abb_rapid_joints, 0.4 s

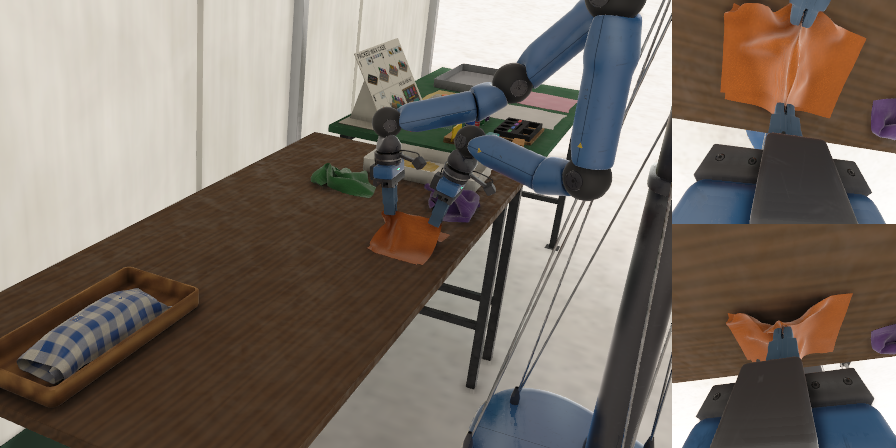R joints -31 37 39 4 -84 32, 520 68 876, -14 0 -99, -3 -100 0, 2. L joints -28 -9 103 -7 -80 27, 400 71 876, 26 -1 -97, -3 -100 0, 2. Torso joints 808. Base. Camera -26 1868 1632, 33 -86 -40, -92 -39 7
T_ROB_R: MoveAbsJ [-31.0,37.4,39.3,4.3,-83.7,31.8], vmax, fine, tool0;
T_ROB_R: g_MoveTo 1.8;
T_ROB_L: MoveAbsJ [-28.5,-9.2,102.9,-6.7,-80.2,27.2], vmax, fine, tool0;
T_ROB_L: g_MoveTo 2.1;
Set_torso [808.0];
Set_base [0.0,0.0,0.0];

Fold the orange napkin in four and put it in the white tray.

T_ROB_R: MoveAbsJ [-30.5,33.0,56.8,4.6,-96.5,35.0], vmax, fine, tool0;
T_ROB_R: g_MoveTo 0.0;
T_ROB_L: MoveAbsJ [-28.2,-9.3,112.5,-5.9,-89.3,23.5], vmax, fine, tool0;
T_ROB_L: g_MoveTo 0.3;
Set_base [0.0,-0.1,0.0];
